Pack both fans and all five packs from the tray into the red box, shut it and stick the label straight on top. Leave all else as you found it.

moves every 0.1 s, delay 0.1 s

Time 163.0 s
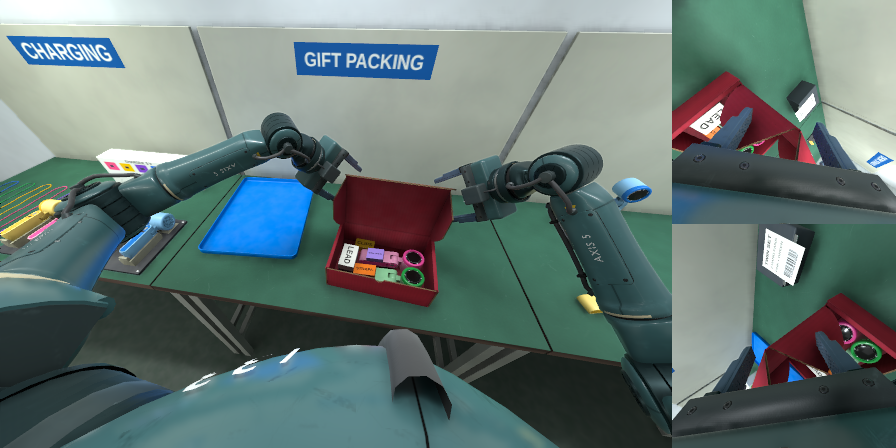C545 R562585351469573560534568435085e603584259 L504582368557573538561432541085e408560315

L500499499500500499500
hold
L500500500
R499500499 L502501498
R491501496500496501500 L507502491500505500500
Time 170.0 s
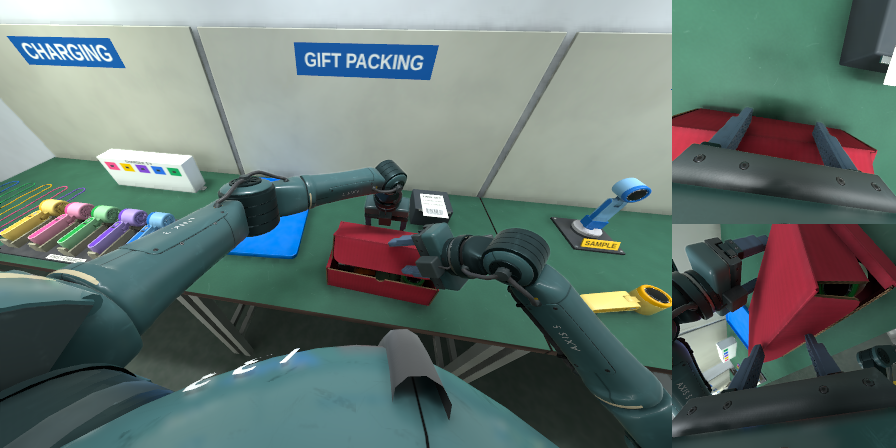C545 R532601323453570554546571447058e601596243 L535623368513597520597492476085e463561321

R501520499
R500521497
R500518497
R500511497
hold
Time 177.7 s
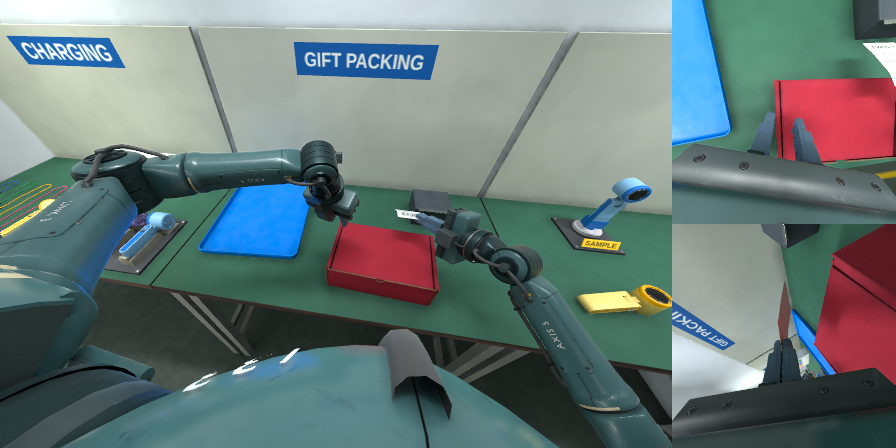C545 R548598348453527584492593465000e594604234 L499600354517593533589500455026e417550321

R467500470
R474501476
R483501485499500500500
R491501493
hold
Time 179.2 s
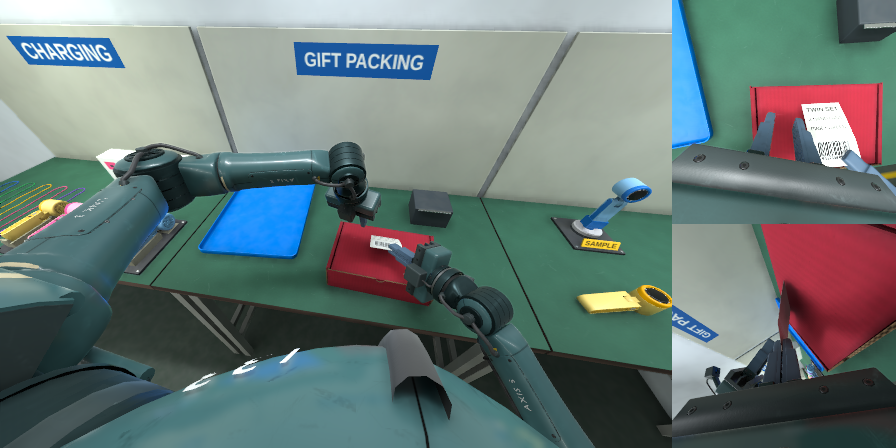C545 R531606332454530583491592462000e582612220 L513601354517593533589500454026e430551324

R499517494496500501500 L533503501
R499515495497500500500 L531507501
R499513496497500500500 L527513501
R499507498 L518520500
L508525500
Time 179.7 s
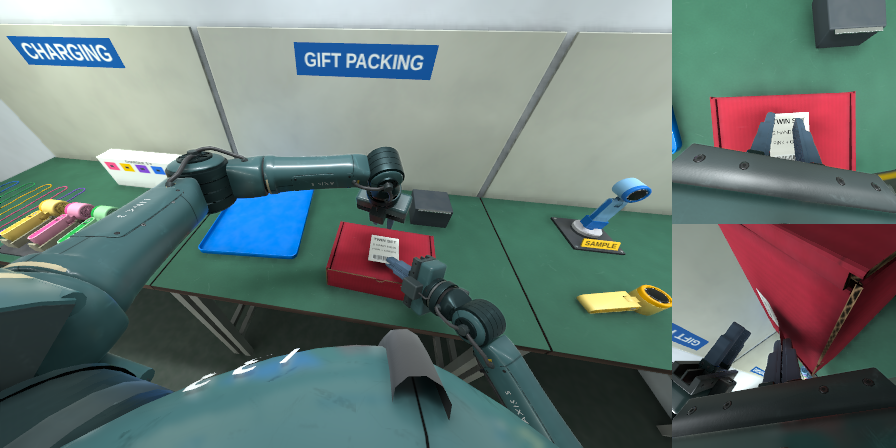C545 R531615329453535581490589456000e581612217 L530605355517593533589500454026e447553325

L502523500
L501518500
L500510500
hold
hold
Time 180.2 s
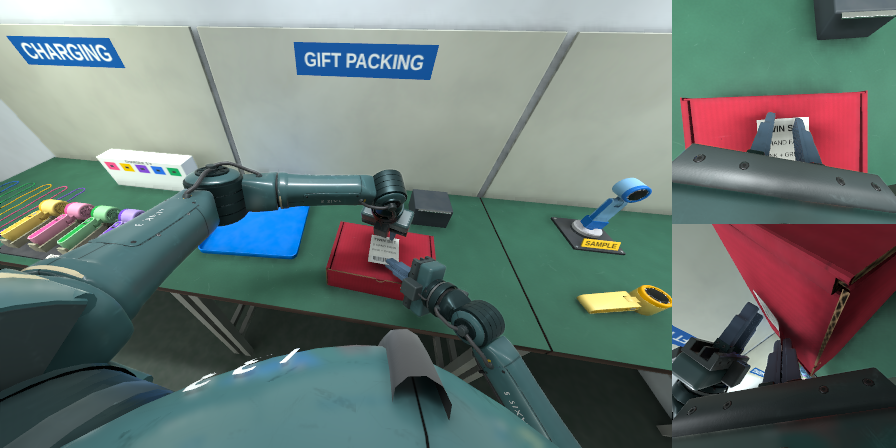C545 R531616329453535581490589455000e581612216 L532615355518593533589500454026e449558324

hold
L500500500
L500502500
L500505499
L500506499501499500500
L500505500
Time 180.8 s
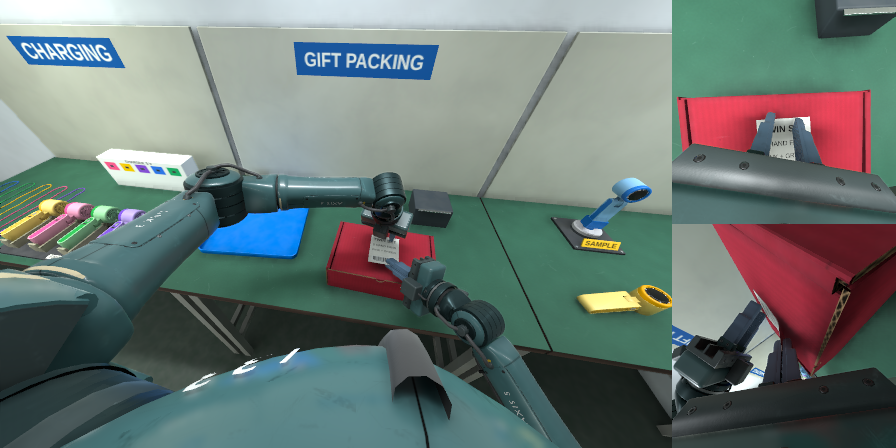C545 R531615329453535581490589456000e581612216 L532616355518593533589500454026e449559323

R500500500 L500500500500500500500
hold
hold
hold
hold
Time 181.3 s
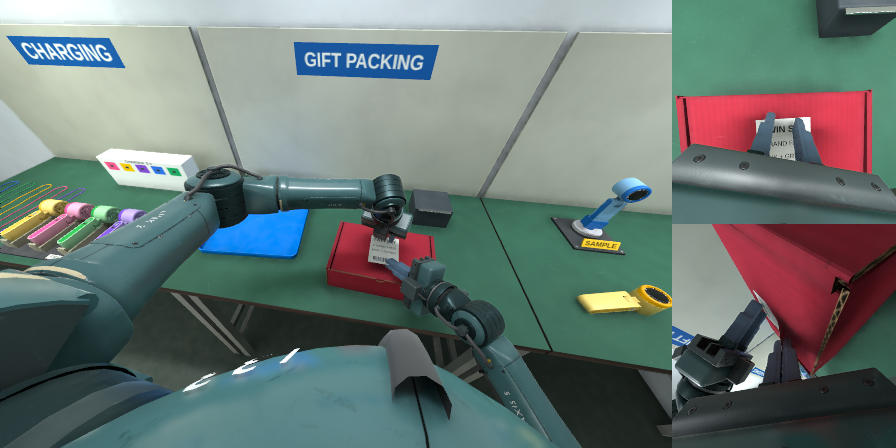C545 R531616329453535581490589455000e581612217 L532617355517593533589500454026e449559323

hold
L500503501
R500500500500500500514 L500506501
L500507501500500501500
hold
hold
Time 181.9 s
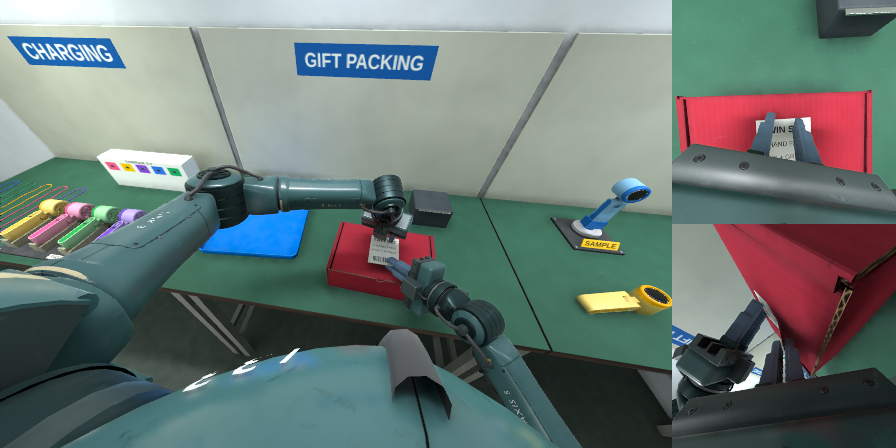C545 R531615329453535581490589456014e581612217 L532617355517593534589501454026e450559324

hold
hold
R501500500
R504498494
R509494487
R515490479
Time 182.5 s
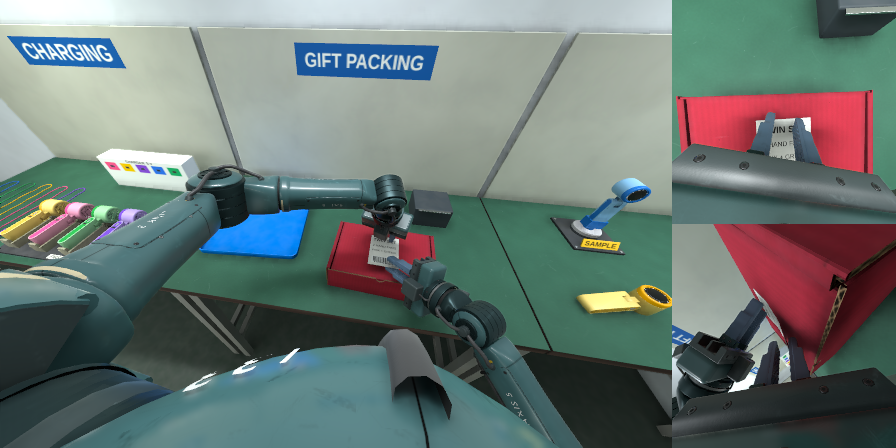C545 R531615328453535581490589456014e582612216 L532617355517593534589501454026e450559324

R520485474 L500505500
R523479475 L499499500
R525475479500501500540e528481481 L499493496
R529476482500501500540e533476482 L496492484
R533480483500500500540 L494497472
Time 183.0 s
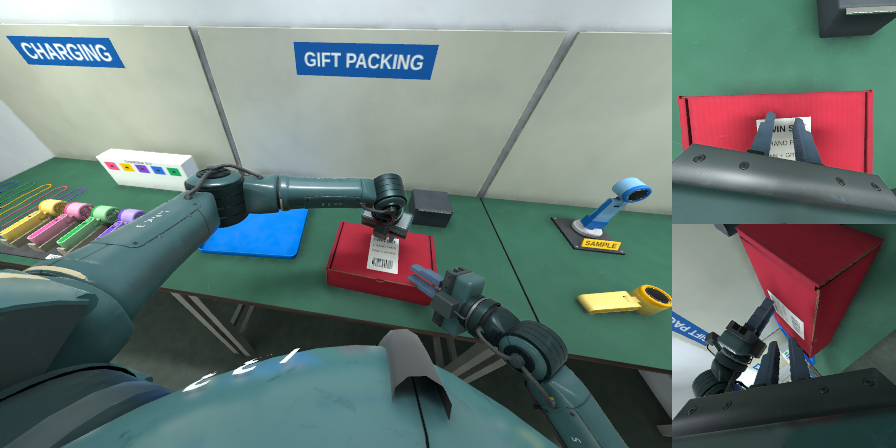C545 R543604314454535581490589455022e596602202 L531615354517593534589501454026e448558324

R536483485500500500533 L495508477
R536485488 L497515490
R529488491 L499512498
R520492494e520472490 L500506499
R511497498 L499500499
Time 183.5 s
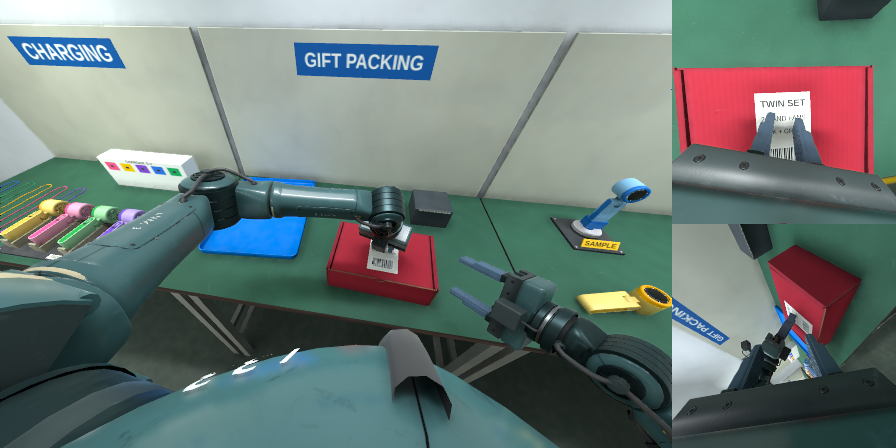C545 R559596308454536581490589455060e610587194 L530617347517592535589501454026e446560324

R504500500 L498493495
L496492482
L494496471
L495508478
L497515491
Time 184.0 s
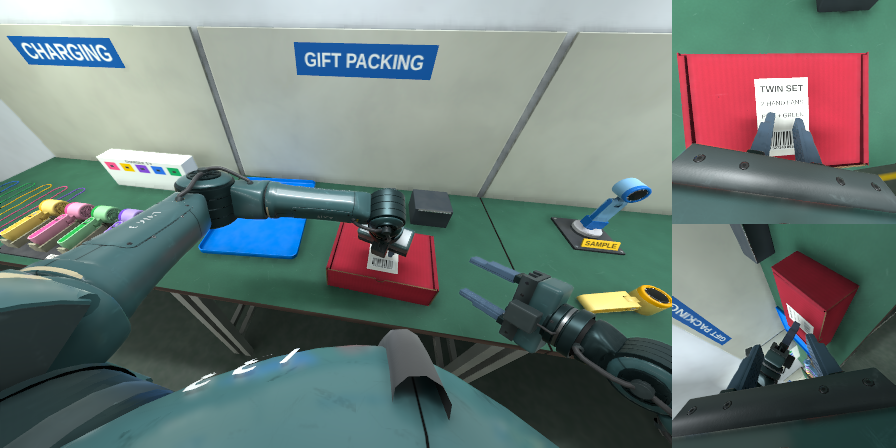C545 R562596307454535581490589455060e613583193 L528615338517593534589501454026e444561323

L499512498
L500507499
hold
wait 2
L500499499
L499490498499500500534
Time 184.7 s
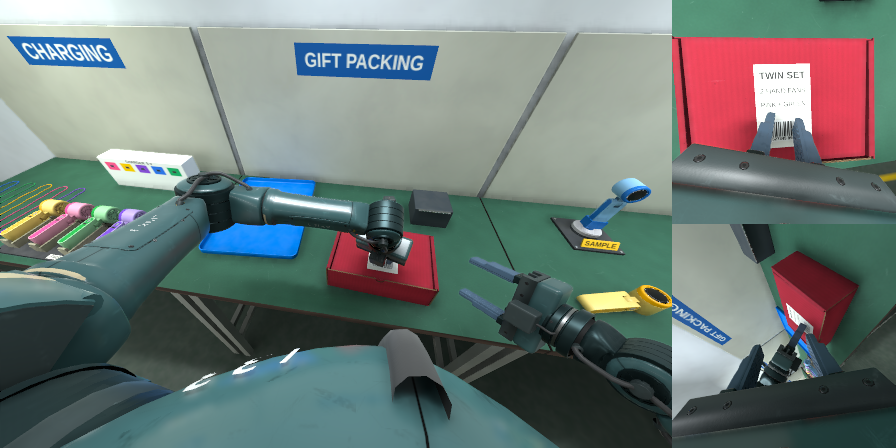C545 R562596307454535581490589455060e613583193 L528618337517592535589501454026e444561323

L496475499
L489464500
L474468502
L460476504
L452481504e452486495
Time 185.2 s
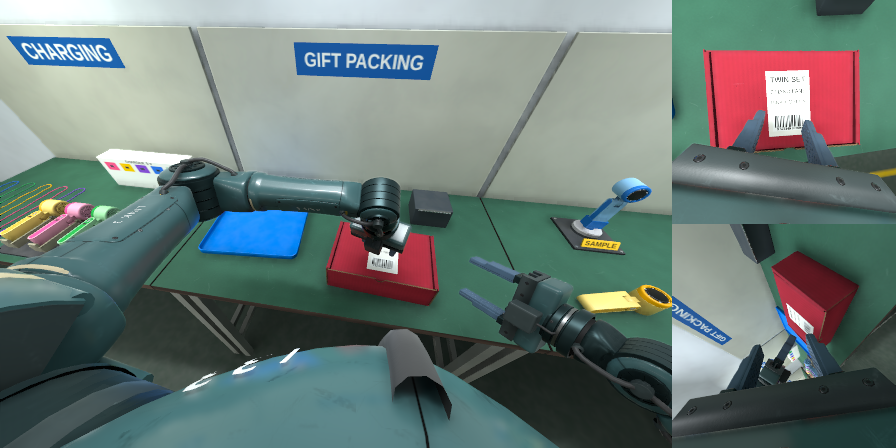C545 R561596307454535581490589455060e613583193 L522605337517592534589500454056e438556324

L450483503e450486491
L450485504e451487487
R500500500 L450485504
L451485504
L455486503
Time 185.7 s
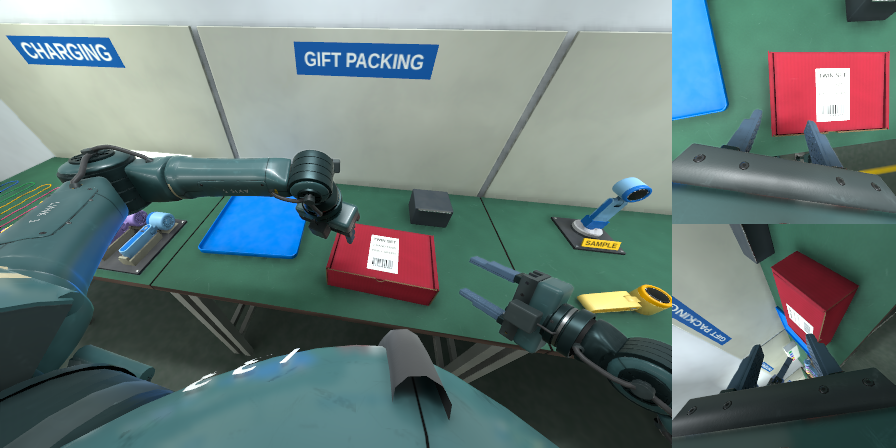C545 R561595307454535581490589455060e613583193 L496596339517592534589500454060e411549319

L466490503
L478494502
L489497501
hold
L500500500
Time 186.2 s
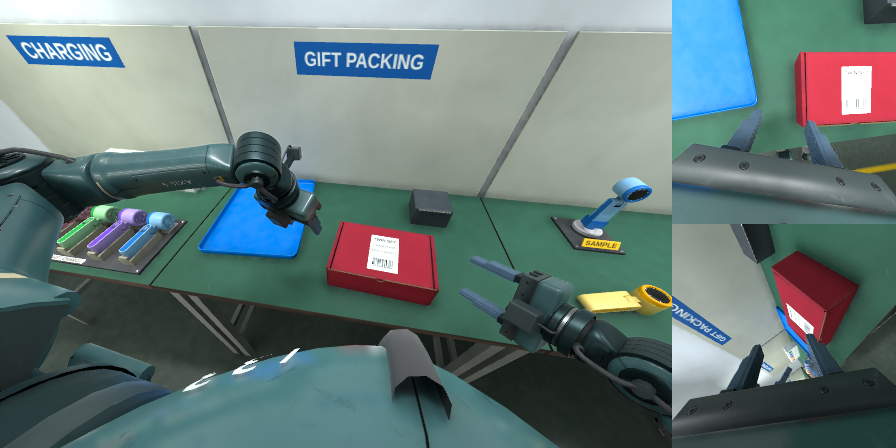C545 R562595307454536581490589455060e613583193 L480591340517592534589500454060e396546310

hold
hold
hold
hold
hold
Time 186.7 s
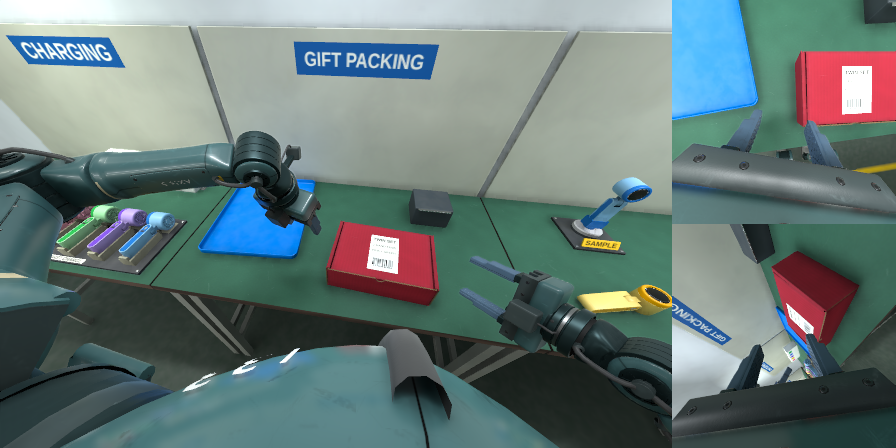C545 R561595307454536581490589455060e613583193 L480591340517593534589500454060e397546310

hold
hold
hold
hold
hold
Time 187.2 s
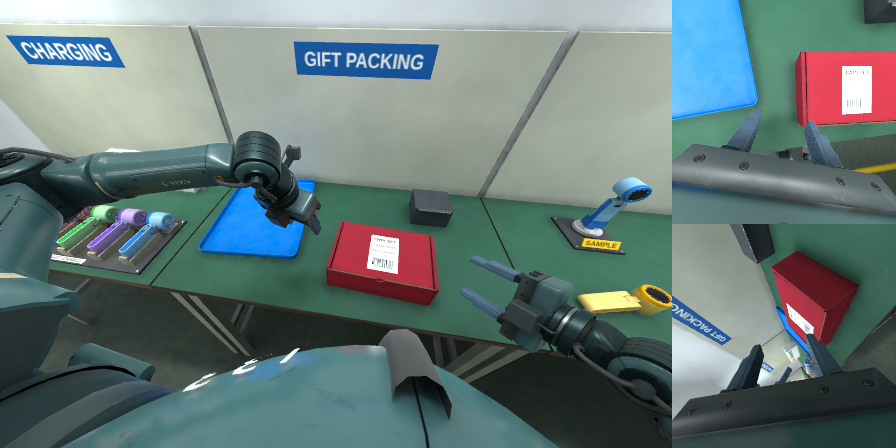C545 R561595307454536581490589455060e613583193 L480591340517593534589500454060e397546310

done
